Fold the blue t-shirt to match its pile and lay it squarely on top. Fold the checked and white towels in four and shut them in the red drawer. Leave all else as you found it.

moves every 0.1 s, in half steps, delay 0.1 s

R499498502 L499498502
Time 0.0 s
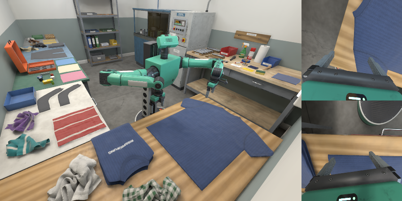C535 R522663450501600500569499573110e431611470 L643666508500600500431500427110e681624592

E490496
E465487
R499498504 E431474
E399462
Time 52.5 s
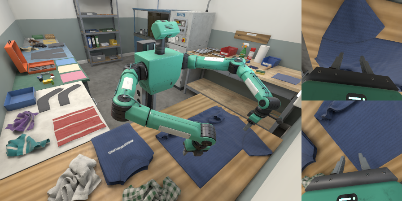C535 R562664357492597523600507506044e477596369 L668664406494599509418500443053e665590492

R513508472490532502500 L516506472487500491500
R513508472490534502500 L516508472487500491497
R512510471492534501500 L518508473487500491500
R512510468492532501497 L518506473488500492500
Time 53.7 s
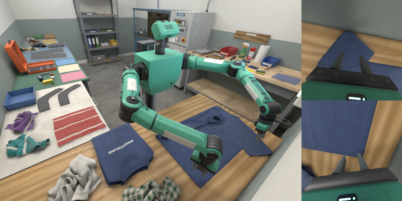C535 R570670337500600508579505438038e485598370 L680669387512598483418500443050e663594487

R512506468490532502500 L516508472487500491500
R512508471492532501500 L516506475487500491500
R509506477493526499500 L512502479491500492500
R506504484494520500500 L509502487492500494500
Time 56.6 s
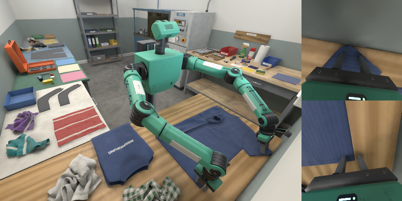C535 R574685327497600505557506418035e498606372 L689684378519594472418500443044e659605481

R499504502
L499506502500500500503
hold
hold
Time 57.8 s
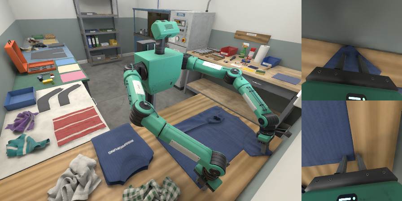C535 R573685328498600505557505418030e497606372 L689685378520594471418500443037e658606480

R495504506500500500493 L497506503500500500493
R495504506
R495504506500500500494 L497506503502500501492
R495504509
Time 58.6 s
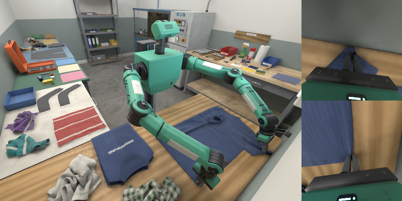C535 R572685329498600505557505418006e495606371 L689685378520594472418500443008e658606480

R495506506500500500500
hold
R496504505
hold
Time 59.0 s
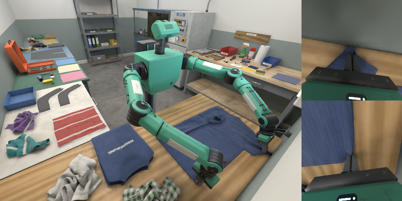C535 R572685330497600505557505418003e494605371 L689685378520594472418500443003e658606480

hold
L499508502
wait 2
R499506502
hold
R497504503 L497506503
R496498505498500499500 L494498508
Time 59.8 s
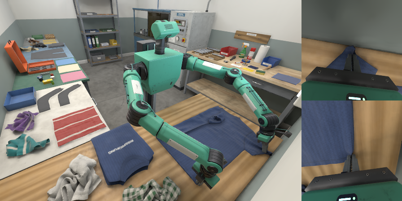C535 R572685330497600505557505418003e494605371 L689685378520594472418500443003e658606480

R494490508494500498500 L490484515
R490478512490500494500 L485466524498500499500
R487468518487500491500 L478448532497498497500
R485464521485500490500 L473444538495500496500
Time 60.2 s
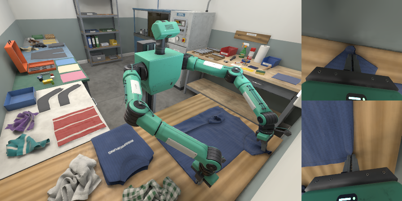C535 R571683331499600501557501418003e490603370 L687682380520594471418500443003e661603484

R486470522485500490500 L472448539494500495500
R485474521485500490500 L473454540493500496500e522462545
R486476522485500490500 L473454540493500496500e519462545
R485476524486500488500 L472454542491500495500e518466544
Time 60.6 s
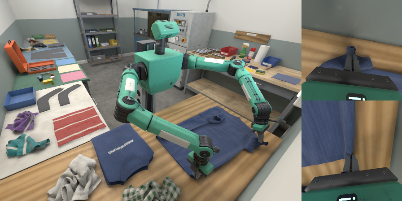C535 R568677335506599490557488418003e479598369 L682671387523592467418500443003e667593495

R485476524486500488500 L471454544492500494500e515468544
R483480523485500490500 L470458545492500494500e514472546
R483482523487500491500 L470460545491500495500e512474544
R482482524485500490500 L468466547490500494500
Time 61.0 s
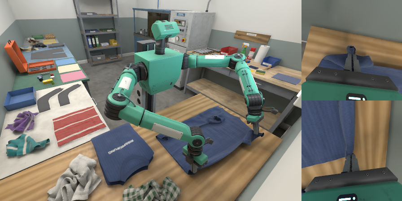C535 R565673340514597480555475420003e469594370 L676662396527588462418500443003e670586505

R482484524485500490500 L467470548490500494500
R481490526485500490500 L466486550491500492500
R481498526485500490500 L466506550489500491500
R482504527483500489500 L467524548487500491500
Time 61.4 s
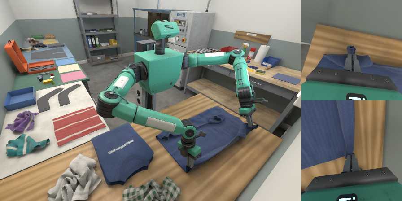C535 R561670345521593470553463424003e461593370 L669656406531584455418500443003e673582516

R484508525483500489500 L468530547487500491500
R484512525485500490500 L470534545490500494500e509524526
R482514524485500490500 L468538544492500494500e507526516
R482518524485500490500 L469540542494500495500e507528516
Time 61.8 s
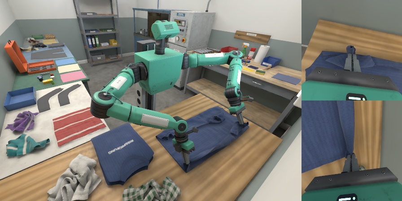C535 R558672350528587459549451428003e454595371 L663662415536577448418500443003e676587524

R482520524485500490500 L471542541494500495500e507534516
R484524525485500490500 L472542542493500496500e504536514
R483522523485500490500 L472542542493500496500e504534514
R486518520488500492500e490520502 L476534535e504518508
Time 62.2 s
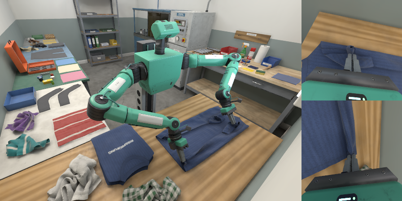C535 R555676355534580450545440434003e449600372 L657671424539573444418500443003e677593528

R490512515490500494500e497510503 L482524524497500497500e502522504
Re500508500 L491512513e500518500
R497502503 Le500510500
hold
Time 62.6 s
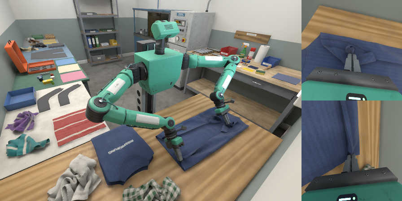C535 R553679358537575445543433439003e447603373 L653677429540571442418500443003e677598530

hold
hold
hold
R497498503 L494498508
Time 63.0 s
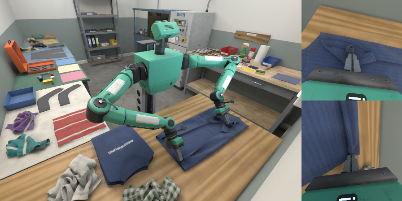C535 R553679358537575445543434439003e447603373 L653677429540571442418500443003e677598530

R496500505498500499500 L490496515
R495500506 L485494521
R494498508498500499500 L482492527
R495498509498498499500 L481492528
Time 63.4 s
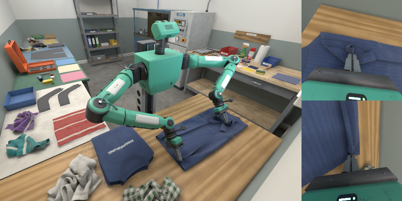C535 R552679358538574445542433439003e447604373 L651676432540571442418500443003e678598531

R495498509498498496500 L481494528498500499500e502496513
R496500507 L483494523
R496500505 L489494517
L494496510
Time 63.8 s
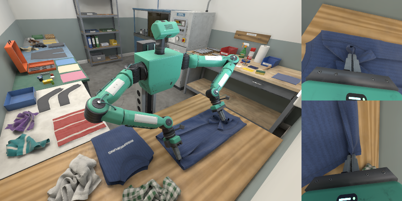C535 R551680360540573444542432440003e445604374 L647675437541571442418500443003e678598534

hold
hold
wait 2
R499498502500500500510 L499500502500500500517
R499498502500500500509
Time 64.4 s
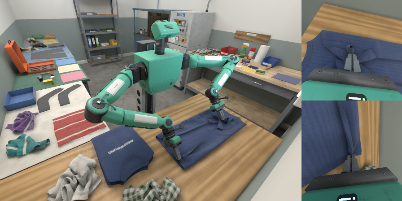C535 R551680360540573444542432440003e445604374 L647675438541571442418500443003e678598535

hold
hold
R497496503500500500512 L499498502500500500515
R496494505
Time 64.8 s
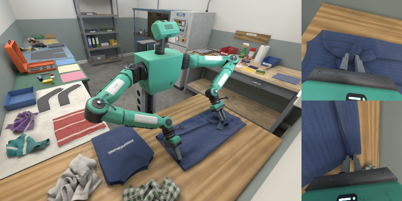C535 R551680360539573444542432440012e445604374 L647675438540571442418500443020e678598535

R492488512499500502513 L495492506502500501500
R486482520 L488484514503500503500
R478474532505502504504 L484472518508500506505
R469466542512502508500 L480460517515500510500
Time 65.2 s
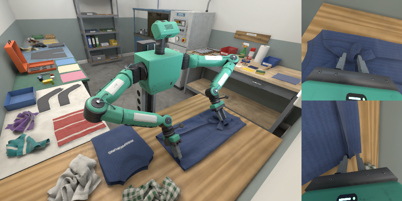C535 R550678362539573444542432440028e443604374 L646674439540572443418500443035e678597536

R468458547518500513500e485460505 L479454509521500512500e498474499
R469456542523500517500 L480454496524500515500e494446476
R473454540526500519504 L485456487524500518500
R472456539527500518500 L486452483524500518500
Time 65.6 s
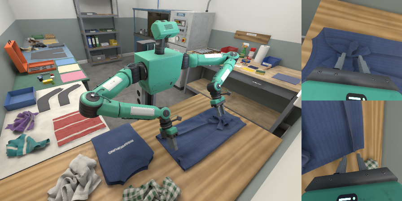C535 R544670370532582453547443433032e440597376 L642666440533582453418500443040e677590535

R472454539527500518500 L483454486527500518500
R472452539526500519500 L483452486525500516500
R472452539527500520504 L483452486524500518500
R472454539528500519500 L483452486524498518500e487466463
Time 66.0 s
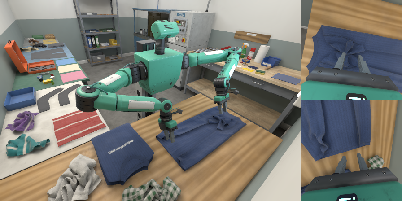C535 R538661378521593469553463424036e437590377 L639656437522592469418500443040e675580529

R475458536525500516500 L485456487523498517500e487468466
R478466529518500513500 L487466491518500513500
R487478518511500509500 L491478495512500508500
R495490509
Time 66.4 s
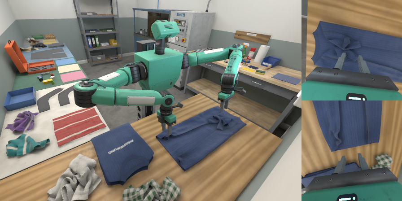C535 R533652385510599486556483419040e436585378 L636648434511598484418500443040e673574523

hold
hold
R499498502
B500500499
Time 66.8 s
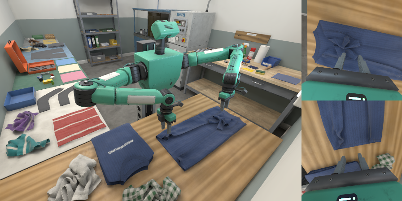C535 R532651386508599488557485419040e437585378 L636647433510599486418500443040e672573522

B500500489
B500500471
B500500454
B500500445
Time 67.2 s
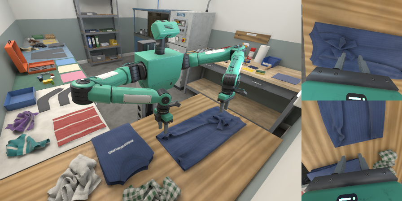C535 R525651386507599487552485416040e432585381 L632647427509599485415500447040e672573516

B500500446
B500500457
B500500475
L502498504
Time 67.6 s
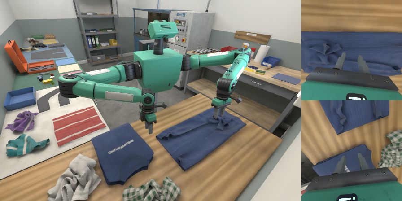C535 R506651385506599486540485410040e412585395 L617647412507599485409500459040e670573493

hold
hold
hold
hold
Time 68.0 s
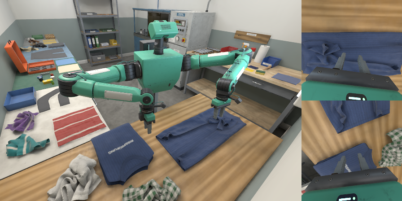C535 R506651386505599486540485409040e410585397 L617647412507599484408500460040e670573491

R503502504500494500500 L491502495
R506504506500486500500 L483506486500498500500
R508508507499476502500 L472510473
R510510508501470503500 L465514464501496498500
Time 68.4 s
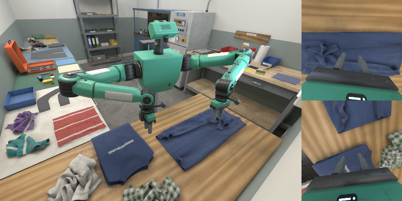C535 R506652386506599487546485412040e411585396 L615648410507599485409500459040e669574489

R510512510502468501500 L460516464
R510512510502468501500 L460514464498496499500
R512512511499468502500 L460514464498496499500e467500448
R512512511499468502500 L460514464e464500446
